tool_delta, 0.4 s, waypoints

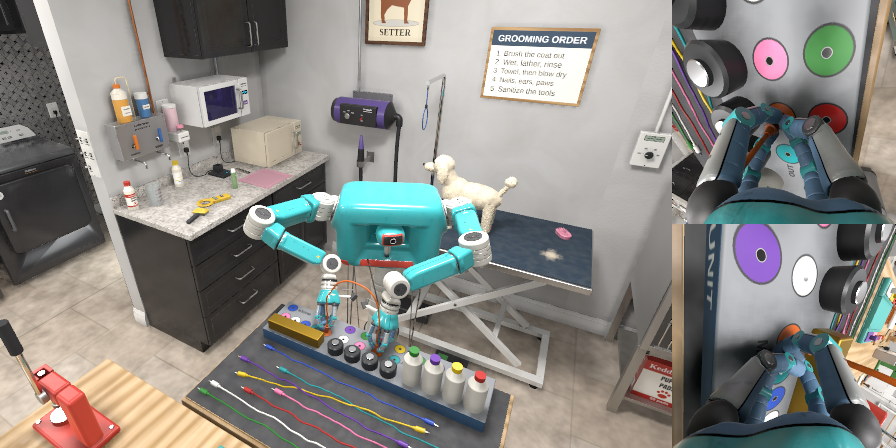R -38 959 1011, -6 76 -64, -81 -41 -42, 0, tips 0 19 105, 6 0 118, 0 13 121, 1 0 121. L 126 952 916, -25 93 -27, -14 25 96, 4, tips 0 1 121, 11 0 121, 0 -17 122, -6 0 122. Base. Camera 1923, 0 48 88, 100 1 0

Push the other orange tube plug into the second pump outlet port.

R501498502499501499500t500496505i478500481m500468475r529500469 L499500501500500500496t500471472i463500462m500542461r539500454 B500500500
